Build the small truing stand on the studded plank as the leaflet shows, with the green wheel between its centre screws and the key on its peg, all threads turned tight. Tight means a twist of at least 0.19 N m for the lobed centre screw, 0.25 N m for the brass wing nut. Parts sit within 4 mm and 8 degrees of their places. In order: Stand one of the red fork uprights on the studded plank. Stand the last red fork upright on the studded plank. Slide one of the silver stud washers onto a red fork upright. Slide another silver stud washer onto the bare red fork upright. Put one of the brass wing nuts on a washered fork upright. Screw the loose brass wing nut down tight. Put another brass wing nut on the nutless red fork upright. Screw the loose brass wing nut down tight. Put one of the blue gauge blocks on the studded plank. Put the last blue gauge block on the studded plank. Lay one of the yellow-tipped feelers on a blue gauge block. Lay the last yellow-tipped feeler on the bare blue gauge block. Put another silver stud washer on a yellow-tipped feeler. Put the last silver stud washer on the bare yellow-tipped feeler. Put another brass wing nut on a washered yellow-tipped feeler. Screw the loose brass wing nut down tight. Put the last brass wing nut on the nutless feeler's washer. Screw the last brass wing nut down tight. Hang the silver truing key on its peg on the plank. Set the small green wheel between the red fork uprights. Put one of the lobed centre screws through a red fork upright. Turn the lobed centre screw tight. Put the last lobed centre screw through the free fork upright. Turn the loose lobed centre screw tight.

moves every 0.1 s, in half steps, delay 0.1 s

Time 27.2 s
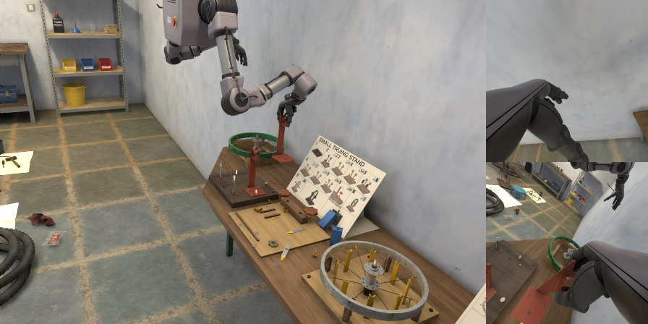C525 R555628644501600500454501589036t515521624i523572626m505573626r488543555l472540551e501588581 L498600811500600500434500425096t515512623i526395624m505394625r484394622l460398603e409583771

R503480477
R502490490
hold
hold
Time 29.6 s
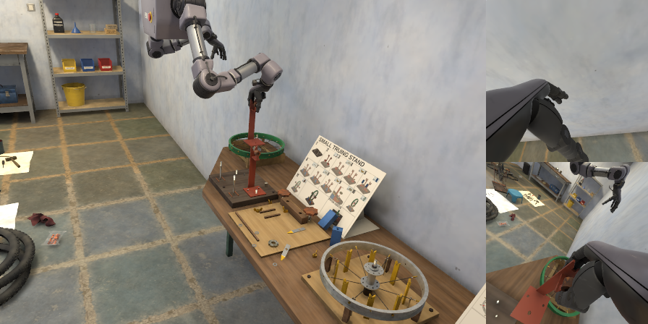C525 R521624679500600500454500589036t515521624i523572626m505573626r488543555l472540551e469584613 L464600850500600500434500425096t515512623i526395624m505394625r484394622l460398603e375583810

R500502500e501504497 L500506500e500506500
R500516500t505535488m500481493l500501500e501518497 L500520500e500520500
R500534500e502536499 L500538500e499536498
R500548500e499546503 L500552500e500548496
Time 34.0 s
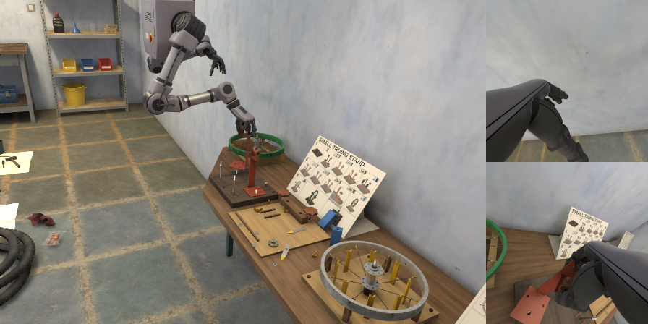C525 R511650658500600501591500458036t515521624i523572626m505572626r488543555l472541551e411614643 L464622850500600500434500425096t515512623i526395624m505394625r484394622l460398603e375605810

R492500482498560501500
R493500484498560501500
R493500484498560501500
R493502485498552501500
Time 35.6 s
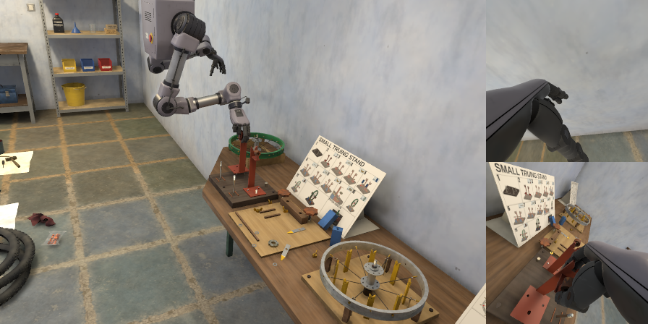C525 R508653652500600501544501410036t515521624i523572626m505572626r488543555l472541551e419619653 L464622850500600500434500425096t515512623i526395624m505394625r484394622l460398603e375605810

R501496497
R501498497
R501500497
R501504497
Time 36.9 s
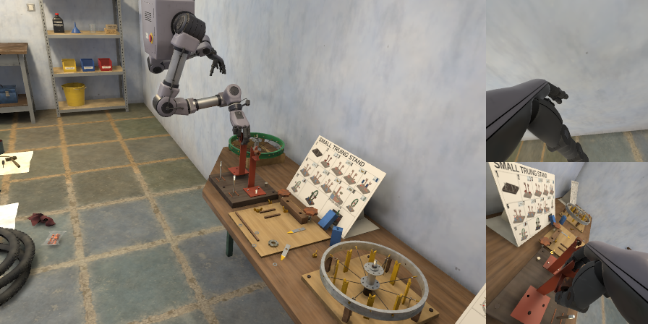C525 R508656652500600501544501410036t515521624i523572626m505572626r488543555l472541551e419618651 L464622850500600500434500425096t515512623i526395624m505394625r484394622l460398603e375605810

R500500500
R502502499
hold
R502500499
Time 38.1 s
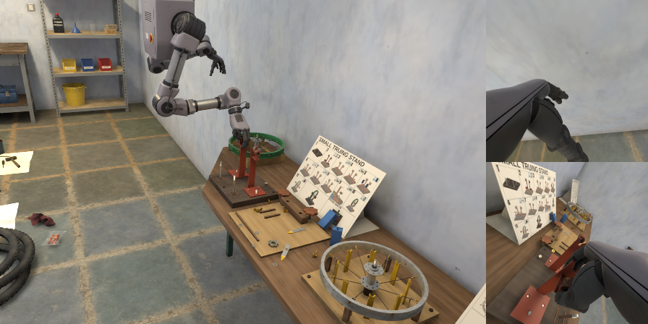C525 R508660652500600501544501410036t515521624i523572626m505572626r488543555l472541551e419618651 L464622850500600500434500425096t515512623i526395624m505394625r484394622l460398603e375605810

R502500499
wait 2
R500500500
R500506500t502527492i499486497m500486496
R500506500t500510498i500495499m500495499
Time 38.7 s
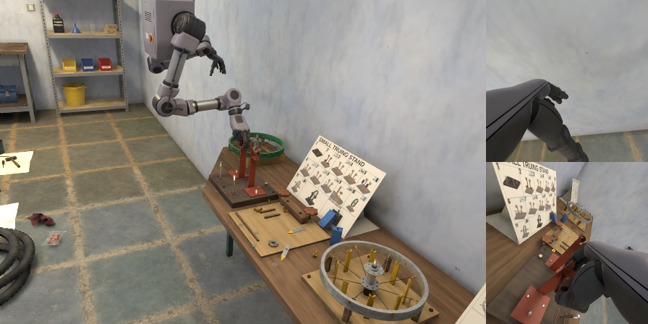C525 R508661652500600501544501410036t515521624i523572626m505572626r488543555l472541551e419618651 L464622850500600500434500425096t515512623i526395624m505394625r484394622l460398603e375605810

Rt500499500i500501500m500501500
hold
Ri500501500m500501500
Rt500501500i500501500m500501500
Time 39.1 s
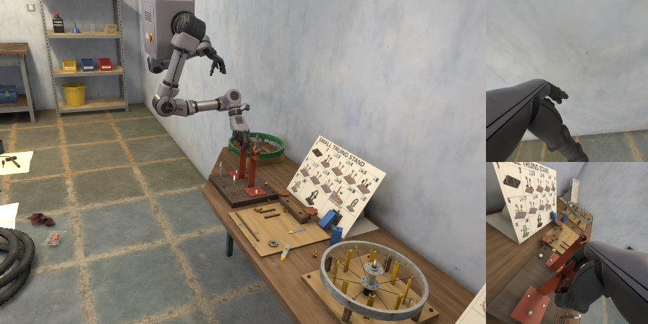C525 R508662652500600501544501410041t515518625i523574626m505574626r488543555l472541551e419618651 L464622850500600500434500425096t515512623i526395624m505394625r484394622l460398603e375605810

Rt500498500i500503500m500503500
Rt500494500i501506500m500506500r500499503l500499502
Rt501491500i501508500m500508500r500497506l501498505
Rt501494500i500505500m500505500r500498507l501497505
Rt500498500i500502500r500498506l500498506
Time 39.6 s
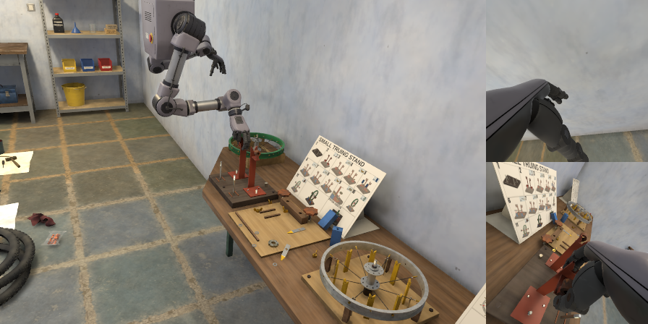C525 R508662652500600501544501410052t515513625i523580626m505580626r488542558l472539553e419618651 L464622850500600500434500425096t515512623i526395624m505394625r484394622l460398603e375605810

Rt500502500r500499505
Rl500500503
R500490500r500500502
R500478500
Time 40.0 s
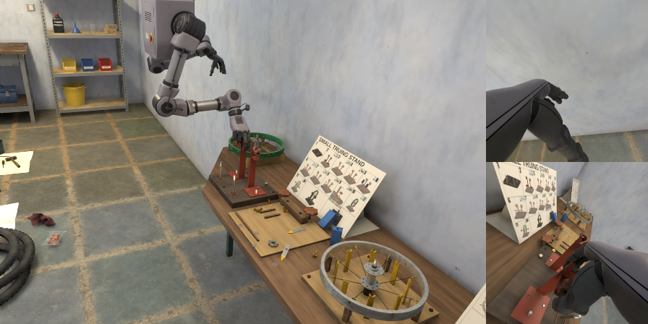C525 R508661652500600501544501410055t515512625i524582626m505582626r489540565l473537559e419618651 L464622850500600500434500425096t515512623i526395624m505394625r484394622l460398603e375605810

R500454500
R500436500
R500434500
R500444500
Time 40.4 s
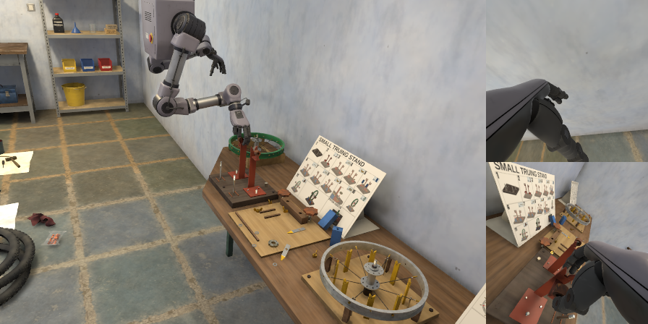C525 R508651652500600501544501410055t515512625i524582626m505582626r489540566l473537559e420619652 L464622850500600500434500425096t515512623i526395624m505394625r484394622l460398603e375605810

R500466500
hold
hold
hold
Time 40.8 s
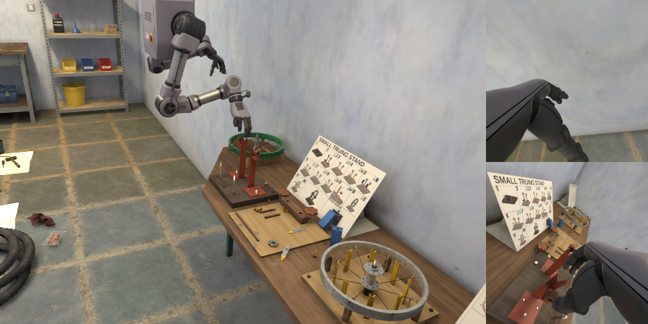C525 R508645652500600501544501410055t515512625i524582626m505582626r489540566l473537559e421619653 L465622850500600500434500425096t515512623i526395624m505394625r484394622l460398603e375605810

Rt500499500i500501500m500499499
Rt500494501i501507501m500487494
Rt499486501i501515501m500470479
Rt500480499i502519499m500465461
Rt500482497i501515498m500477458
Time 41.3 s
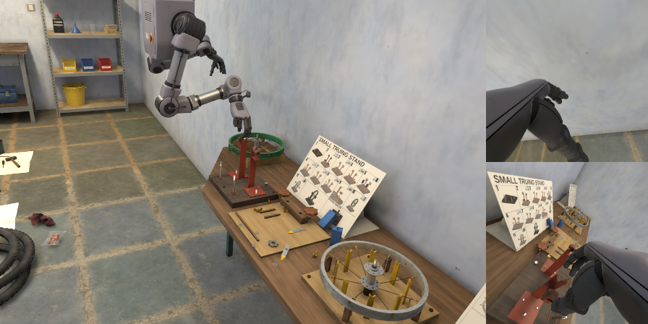C525 R508646652500600501544501410059t515502626i525593627m505559612r489540566l473537559e421619653 L464622850500600500434500425096t515512623i526395624m505394625r484394622l460398603e375605810

Rm500491474
Rm500498490
Rm500500495
hold
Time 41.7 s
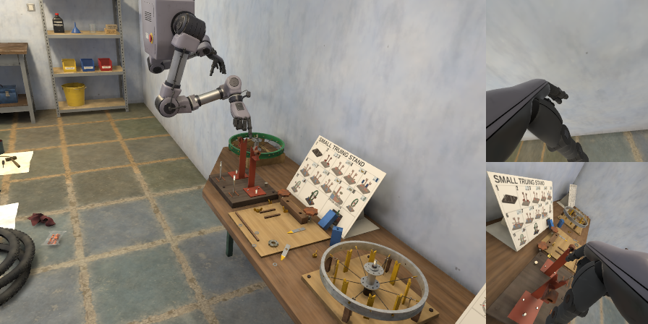C525 R508646652500600501544501410071t515488623i526605625m505543578r489540566l473537559e421619653 L464622850500600500434500425096t515512623i526395624m505394625r484394622l460398603e375605810

hold
hold
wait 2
R493508475t500506501i500499500
R487518449500502500500t500511502i500496501
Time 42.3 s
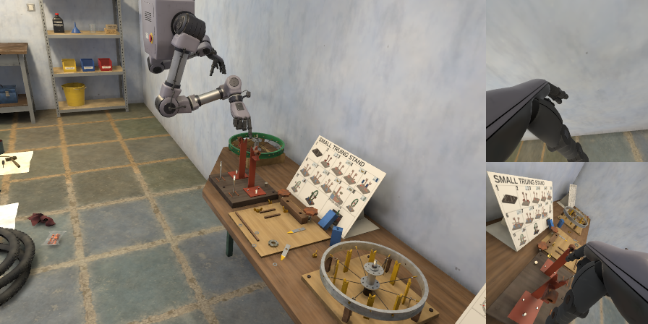C525 R508646652500600501544501410071t515488623i526604625m505544574r489540566l473537559e421619653 L464622850500600500434500425096t515512623i526395624m505394625r484394622l460398603e375605810

R486528421t500513502i499493501
R488538411500502500500t500512498i499491500
R492544407t500512492i499490500
R497548407500502500500t500511488i499490496
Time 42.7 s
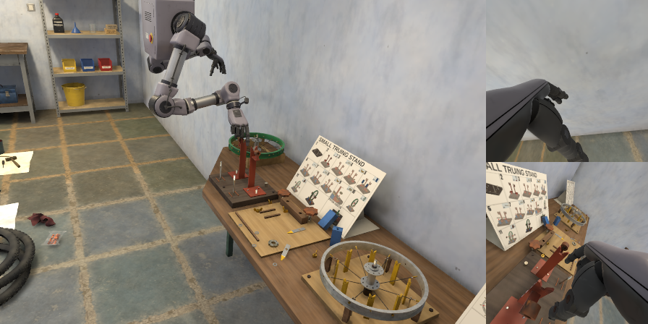C525 R506651638500600501544501410054t515501624i525597626m505544574r489540566l473537559e420612628 L465622850500600500434500425096t515512623i526395624m505394625r484394622l460398603e375605810

R501550405t500510487i499490492
R501552407500504500500t500509491i499490488
R500552408t500510495i499491487
R500552408t500510498i499491492
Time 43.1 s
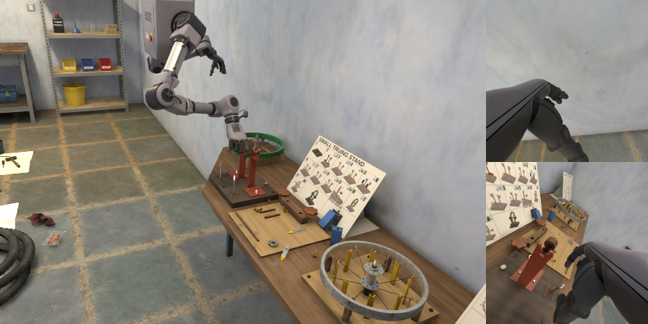C525 R505663616500600501542501409030t515517609i524580615m505544574r489540566l473537559e429590595 L464622850500600500434500425096t515512623i526395624m505394625r484394622l460398603e375605810

R500550408499502498500t500506499i499490496
R501552407t500504500
R503552411500502500500t500501500i499495500
R502556409498502501500i499496500
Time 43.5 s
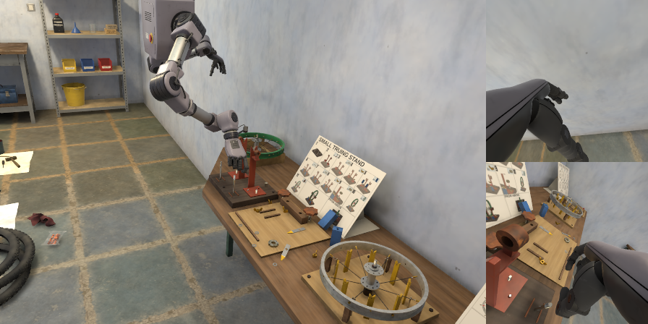C525 R506672600500600500541500409018t515524608i523570609m505544574r489540566l473537559e434581588 L464622850500600500434500425096t515512623i526395624m505394625r484394622l460398603e375605810

R504556408498502501500
R502560413500504500500t500501500
R503560415t500499500i500498500
R506562416499502498500t501504499i500494498m500500498r500500498l500500499
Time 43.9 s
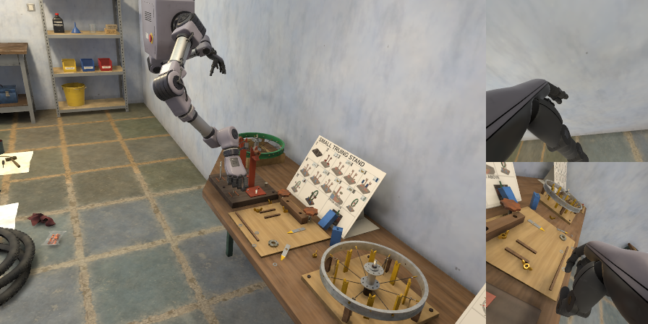C525 R506686579499600501539501408015t515526608i523566609m505544574r489540566l473537559e437584590 L465622850500600500434500425096t515512623i526395624m505394625r484394622l460398603e375605810

R506564416t500501500i500500501m500499500r500500501l500500501
R506562422497502499500i500502500m500500501r500500501
R506558431i500503501m500500501r500500501l500500501
R506548447
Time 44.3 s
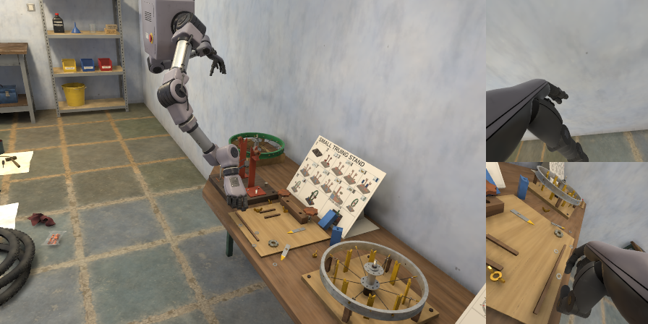C525 R507697564500600500538500407012t516527608i523565610m505543574r489540566l473537560e439592595 L464622850500600500434500425096t515512623i526395624m505394625r484394622l460398603e375605810

R502528471
R499510489
hold
R501500502500502500500
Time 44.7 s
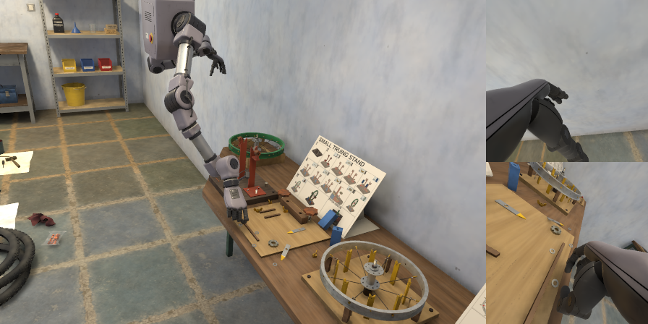C525 R508703556500600500537500407013t516527608i523566610m505544574r489540566l473537560e444598600 L464622850500600500434500425096t515512623i526395624m505394625r484394622l460398603e375605810

hold
R501500502500500500500
R503504501
R506518504
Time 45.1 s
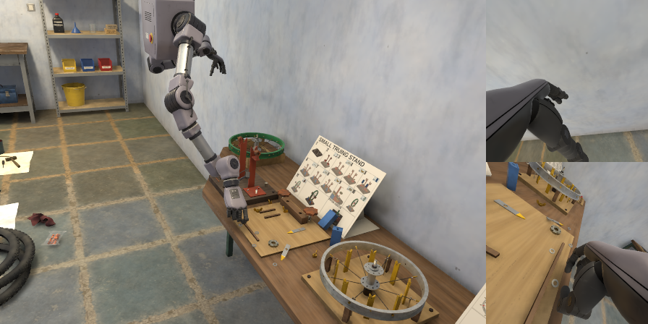C525 R508703556500600500537500407013t516527608i523566610m505544574r489540566l473537560e444599601 L464622850500600500434500425096t515512623i526395624m505394625r484394622l460398603e375605810

R511530506
R510532507
R503524503
R500516500
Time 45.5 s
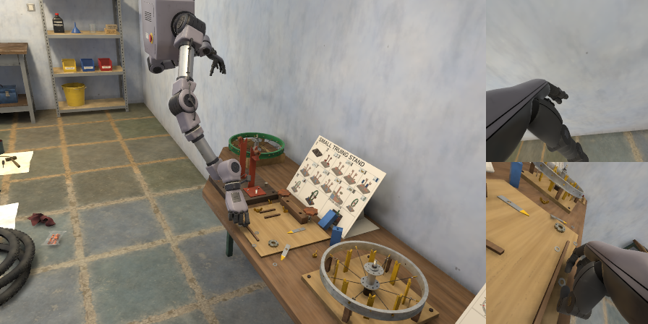C525 R510709557500600500537500407013t516527608i523566610m505544574r489540566l473537560e448604607 L465622850500600500434500425096t515512623i526395624m505394625r484394622l460398603e375605810

R500510500
hold
hold
Rt500502500i500499500
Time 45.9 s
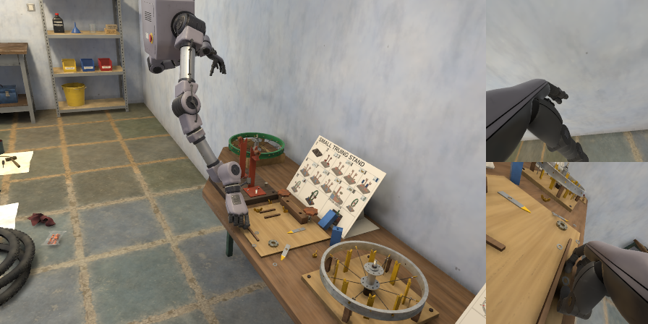C525 R510710557500600500537500407013t515527608i523566609m505544574r489540566l473537560e449605608 L464622850500600500434500425096t515512623i526395624m505394625r484394622l460398603e375605810

Rt500506500i499495500
hold
Ri499495500
Ri499495500
hold
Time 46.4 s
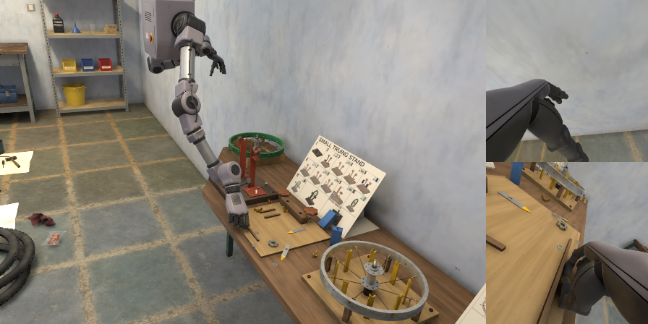C525 R510710557500600500537500407005t515532608i522561609m505544574r489540566l473537560e449605608 L464622850500600500434500425096t515512623i526395624m505394625r484394622l460398603e375605810

Rt500501500
Rt500503500i500501500
Rt500499500i500499500
Rt500501499i500497499m500500499r500500499l500500499
Rt501502499i500495498m500500497r500500497l500500497
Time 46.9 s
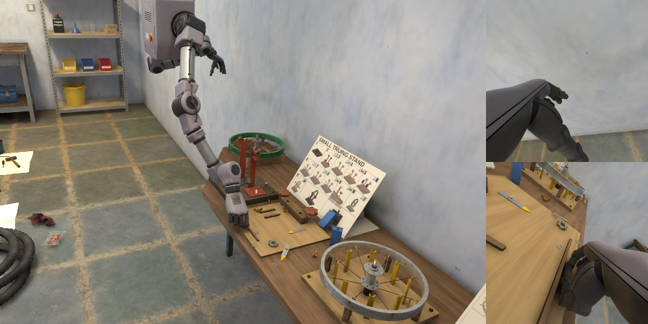C525 R510710557500600500537500407002t515534608i522558609m505544574r489540566l473537560e449605608 L464622850500600500434500425096t515512623i526395624m505394625r484394622l460398603e375605810

R500494500
R500484500t501504499i500496498m500500497r500500497l500500497
R499468498m500500497r500500497l500500498
R499460498t500505498m500500497l500500498
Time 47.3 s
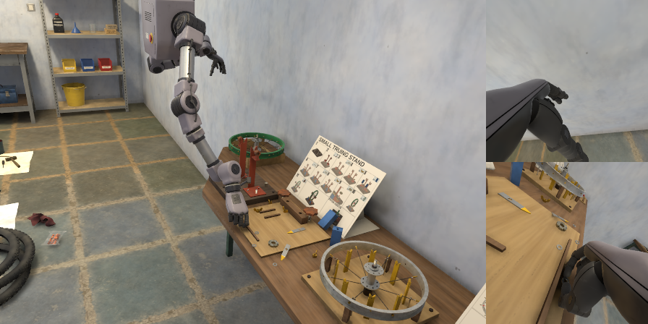C525 R510708557500600500537500407003t516532608i522557609m505544571r489540563l473538556e447602605 L464622850500600500434500425096t515512623i526395624m505394625r484394622l460398603e375605810

R500470500m500500497r500500497l500500498
hold
Rm500500497r500501498l500501498
hold
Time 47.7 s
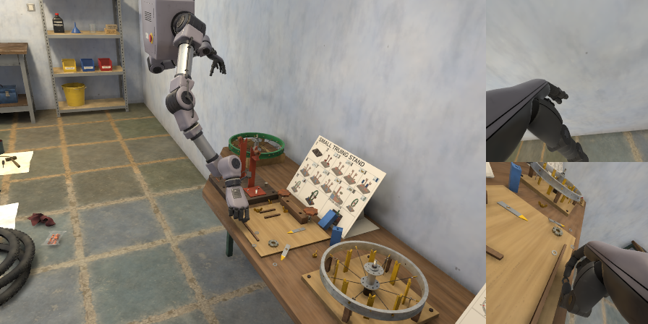C525 R510703557500600500537500407003t515533608i522557609m505544567r489540559l473538554e445599601 L464622850500600500434500425096t515512623i526395624m505394625r484394622l460398603e375605810

R503498501500496500500
R519486513500482500500m500501498r500501499l500501499
R537472527500464500500
R552460536500450500500
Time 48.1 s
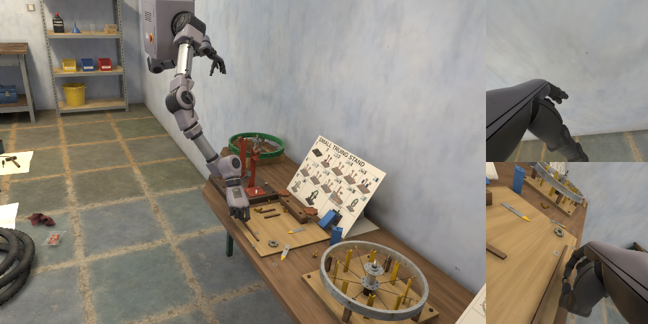C525 R512702559500600500544500410003t515533608i522557609m505544565r488541558l473539553e444597599 L464622850500600500434500425096t515512623i526395624m505394625r484394622l460398603e375605810

R559454541501444502500
R562452544503442501500
R562454544502442499500
R560456545502442499500
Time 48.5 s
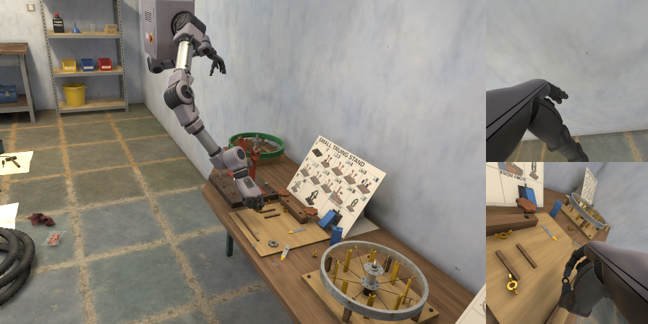C525 R524693568499600500575501434003t515533608i522557609m505545564r488542558l472539552e446589592 L465622850500600500434500425096t515512623i526395624m505394625r484394622l460398603e375605810

R559456548500442500500
R558458550501442502500
R556460556503442501500
R552466562502444499500
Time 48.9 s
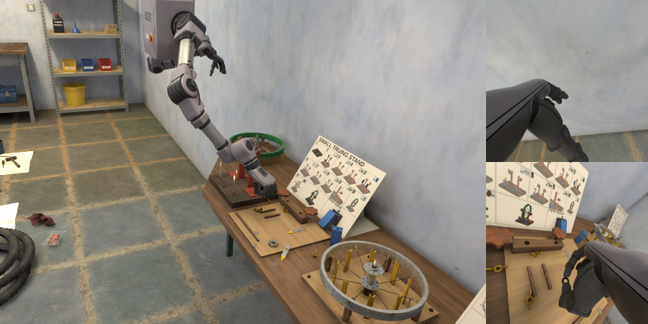C525 R536684578499600500595501470003t515533608i522557609m505545564r488542558l472539552e452583588 L464622850500600500434500425096t515512623i526395624m505394625r484394622l460398603e375605810

R546474567500444500500
R539484575501442502500
R529494582501442502500
R511508583500442500500
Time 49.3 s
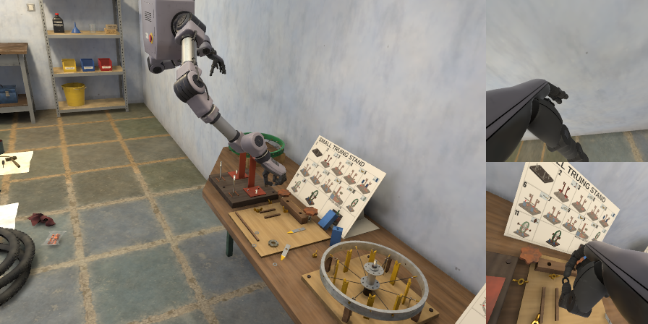C525 R545679592499600500600501510003t515533608i522557609m505545564r488542558l472539552e458581588 L465622850500600500434500425096t515512623i526395624m505394625r484394622l460398603e375605810

R494522582498440501500
R474534569499442503500
R459544559499440503500
R444550546501440502500
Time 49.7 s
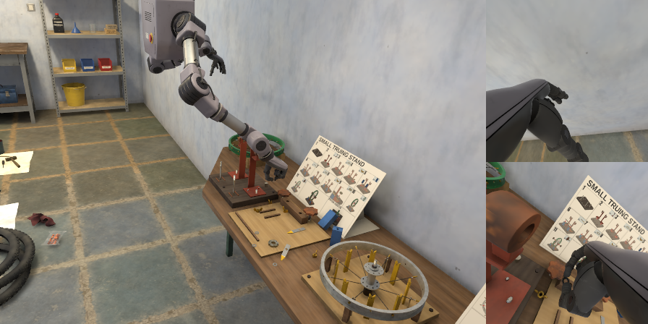C525 R544683605499600498590502544003t515533608i522557609m505545564r488542558l472539552e460584590 L464622850500600500434500425096t515512623i526395624m505394625r484394622l460398603e375605810

R437552531501442502500
R438550518501446502500
R444546512501452502500
R465534505501470502500
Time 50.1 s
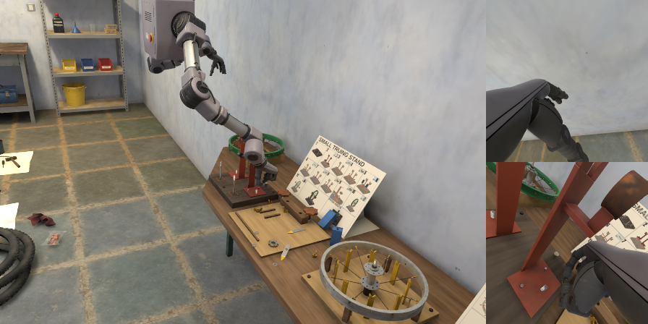C525 R533693613499600498565502576003t515533608i522557609m505545564r488542558l472539552e460589593 L464622850500600500434500425096t515512623i526395624m505394625r484394622l460398603e375605810

R483524501
hold
hold
hold
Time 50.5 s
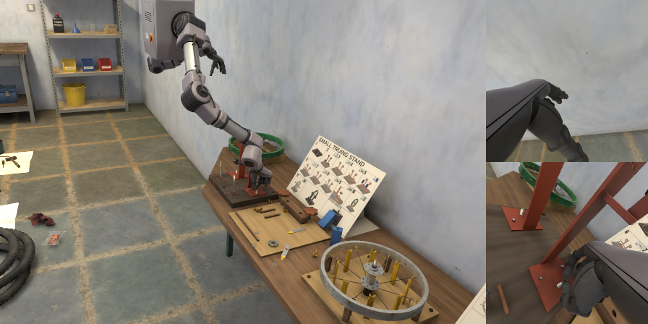C525 R528698614499600498555502584003t515533608i522557609m505545564r488542558l472539552e460593596 L464622850500600500434500425096t515512623i526395624m505394625r484394622l460398603e375605810

hold
R501506497
R501510497
R502510499
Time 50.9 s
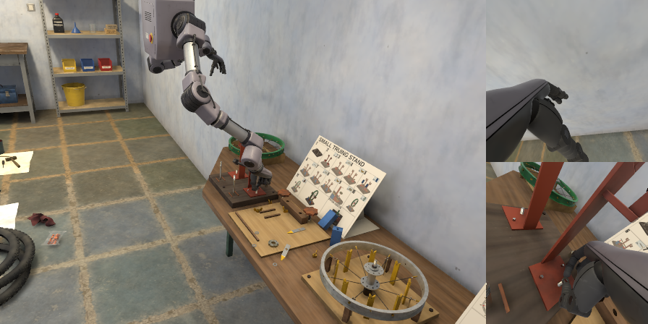C525 R528699613499600498555502584003t515533608i522557609m505545564r488542558l472539552e461594597 L464622850500600500434500425096t515512623i526395624m505394625r484394622l460398603e375605810

R500506500
R500504500
R499506498
R499508498
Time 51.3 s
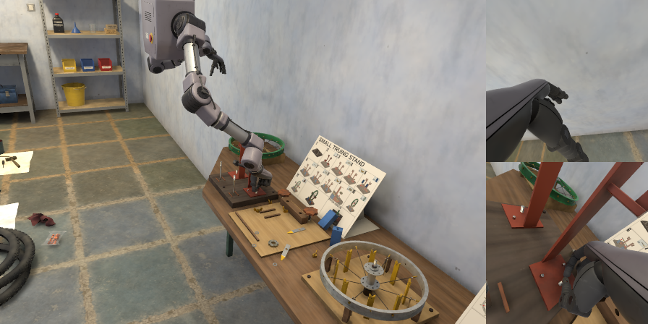C525 R528700613499600498555502584003t515533608i522557609m505545564r488542558l472539552e461595598 L464622850500600500434500425096t515512623i526395624m505394625r484394622l460398603e375605810

hold
R500506500
hold
R500500500
